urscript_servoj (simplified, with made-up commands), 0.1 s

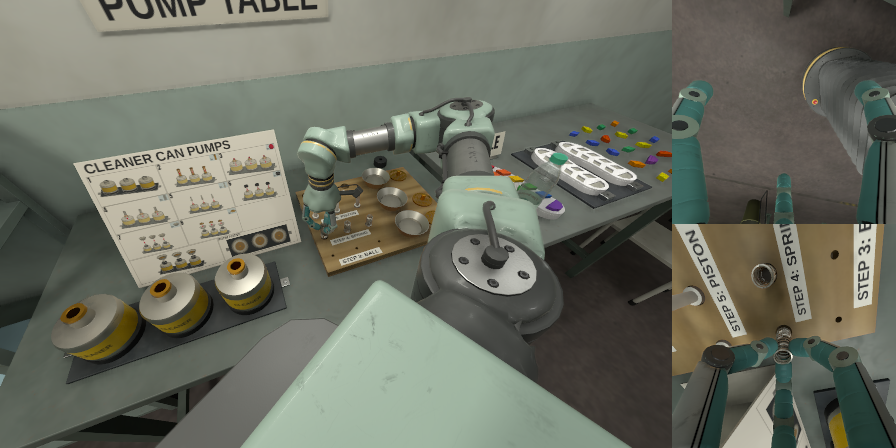R joints 84 73 -96 116 -126 96 89, 394 -392 51, 0 0 -100, -27 96 0, 14, tips 0 -16 146, 12 7 146, -13 7 146. L joints 98 84 -83 134 -122 125 -63, 301 383 188, 0 0 -100, 33 -95 0, 142, tips 0 82 147, 71 -41 147, -71 -41 147. Torso joints 446. Base. Head -50 48. Camera 75 -61 567, 43 -52 -74, -77 -64 0
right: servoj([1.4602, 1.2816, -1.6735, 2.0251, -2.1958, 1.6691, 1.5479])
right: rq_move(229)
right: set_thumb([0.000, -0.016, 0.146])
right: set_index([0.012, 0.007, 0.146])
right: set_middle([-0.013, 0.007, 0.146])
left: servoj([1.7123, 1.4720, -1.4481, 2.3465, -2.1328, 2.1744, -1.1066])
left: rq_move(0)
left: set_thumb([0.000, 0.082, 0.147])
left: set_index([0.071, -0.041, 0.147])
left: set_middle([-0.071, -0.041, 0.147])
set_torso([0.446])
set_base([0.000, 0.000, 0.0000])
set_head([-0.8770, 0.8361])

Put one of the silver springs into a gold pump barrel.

right: servoj([1.5451, 1.2233, -1.6372, 2.0548, -2.1823, 1.8015, 1.5659])
right: rq_move(254)
right: set_thumb([0.000, -0.009, 0.143])
right: set_index([0.002, 0.002, 0.140])
right: set_middle([-0.003, 0.001, 0.141])
left: servoj([1.7118, 1.4719, -1.4486, 2.3451, -2.1330, 2.1736, -1.1074])
set_base([0.000, 0.000, 0.0001])
